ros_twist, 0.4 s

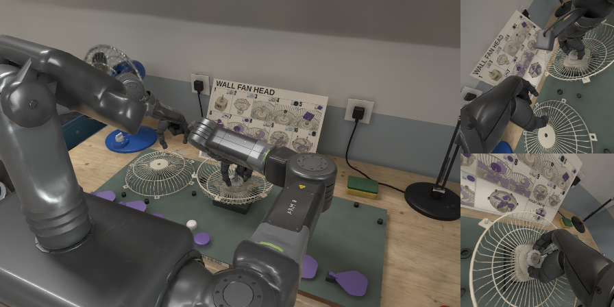R 543 2 97, 0 0 -100, 84 -55 0, 36, tips 15 21 124, 24 72 125, 6 73 125, -10 42 56, -22 42 51. L 551 212 172, 0 0 -100, -77 64 0, 32, tips 15 -14 124, 15 -79 125, 6 -43 74, -10 -40 66, -21 -39 59. Base. Camera -187 -304 714, 76 34 -55, 40 -92 -1

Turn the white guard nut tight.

right_twist: {linear: {x: -0.001, y: -0.001, z: 0.000}, angular: {x: 0.00, y: -0.01, z: -1.21}}
right_gripper: {position: 0.022}
right_thumb: {thumb_x: -0.002, thumb_y: -0.036, thumb_z: 0.007}
right_index: {index_x: 0.001, index_y: 0.014, index_z: 0.002}
right_middle: {middle_x: 0.000, middle_y: 0.014, middle_z: 0.005}
right_ring: {ring_x: 0.001, ring_y: -0.003, ring_z: 0.000}
right_little: {little_x: 0.000, little_y: 0.000, little_z: 0.000}
left_twist: {linear: {x: 0.000, y: 0.000, z: 0.000}, angular: {x: 0.00, y: 0.00, z: 0.00}}
left_gripper: {position: 0.032}
left_thumb: {thumb_x: 0.000, thumb_y: 0.000, thumb_z: 0.000}
left_index: {index_x: 0.000, index_y: 0.000, index_z: 0.000}
left_middle: {middle_x: 0.000, middle_y: 0.000, middle_z: 0.000}
left_ring: {ring_x: 0.000, ring_y: 0.000, ring_z: 0.000}
left_little: {little_x: 0.000, little_y: 0.000, little_z: 0.000}
cmd_vel: {linear: {x: 0.000, y: 0.000}, angular: {z: 0.000}}
